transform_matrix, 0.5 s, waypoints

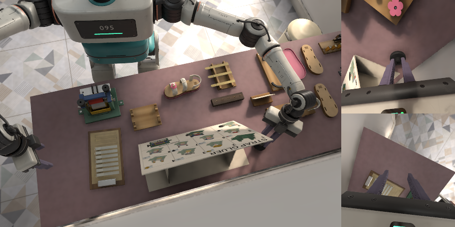R 560 -229 163, 0 0 -100, -89 -45 0, 64. L 534 582 35, 31 -21 -93, 57 82 0, 21. Base. Camera 727 152 999, -33 6 -94, 8 100 4
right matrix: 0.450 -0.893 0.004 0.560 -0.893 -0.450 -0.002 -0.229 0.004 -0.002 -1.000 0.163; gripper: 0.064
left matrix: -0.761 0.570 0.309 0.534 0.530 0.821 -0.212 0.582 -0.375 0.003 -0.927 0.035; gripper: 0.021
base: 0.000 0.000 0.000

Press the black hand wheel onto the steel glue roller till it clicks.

right matrix: 0.489 -0.872 0.002 0.558 -0.872 -0.489 0.006 -0.223 -0.004 -0.005 -1.000 0.164; gripper: 0.074
left matrix: -0.759 0.574 0.308 0.534 0.534 0.819 -0.210 0.582 -0.373 0.005 -0.928 0.045; gripper: 0.013
